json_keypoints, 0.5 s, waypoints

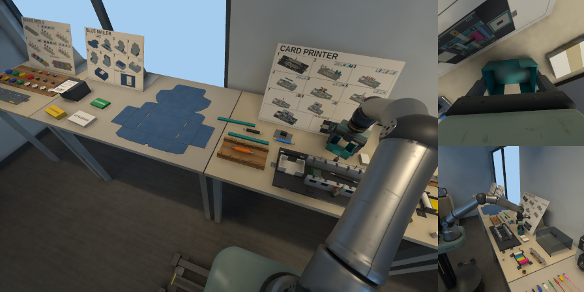R 685 -160 25, 0 0 -100, -39 -92 0, 95. Base. Head 20 51. Camera 4 176 672, 60 21 -77, 34 -94 0
{"arm": {"points": [684.6, -159.7, 145.4, 707.1, -106.9, 25.3, 662.1, -212.9, 25.5]}, "base": [0.0, 0.0, 0.000], "head": [0.344, 0.882]}

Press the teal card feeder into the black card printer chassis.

{"arm": {"points": [684.1, -159.7, 158.6, 704.7, -111.5, 38.5, 663.6, -208.3, 38.7]}, "base": [0.0, -0.1, 0.000]}
